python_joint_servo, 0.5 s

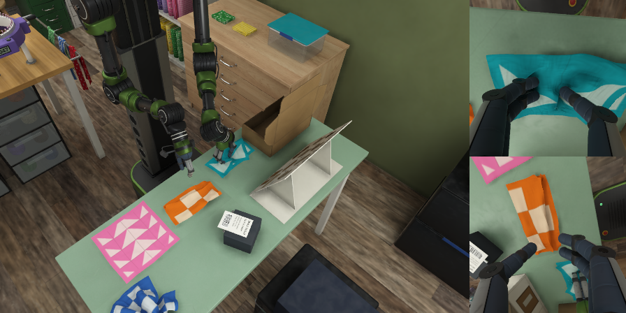R joints -4 -8 117 -16 -64 -160, 499 -225 150, 13 -4 -99, -96 26 -14, 32, tips 0 -25 146, 12 24 147, -12 24 147. L joints -36 18 65 -33 -106 -57, 476 1 18, 0 0 -100, 2 100 0, 30, tips 0 27 146, 12 -21 147, -12 -19 146. Torso joints 723. Base. Camera 1194 -672 1204, -45 46 -77, 70 72 2
right.servo_j([-0.076, -0.140, 2.038, -0.283, -1.108, -2.786])
right.gripper.move(0.032)
right.move_thumb(0.000, -0.025, 0.146)
right.move_index(0.012, 0.024, 0.147)
right.move_middle(-0.012, 0.024, 0.147)
left.servo_j([-0.636, 0.319, 1.132, -0.578, -1.853, -0.999])
left.gripper.move(0.030)
left.move_thumb(0.000, 0.027, 0.146)
left.move_index(0.012, -0.021, 0.147)
left.move_middle(-0.012, -0.019, 0.146)
torso.move(0.723)
base.move(0.000, 0.000, 0.000)

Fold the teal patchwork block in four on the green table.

right.move_middle(-0.012, 0.024, 0.146)
left.servo_j([-0.636, 0.317, 1.135, -0.577, -1.854, -0.999])
left.gripper.move(0.041)
left.move_thumb(0.000, 0.033, 0.145)
left.move_index(0.012, -0.027, 0.146)
left.move_middle(-0.012, -0.026, 0.146)
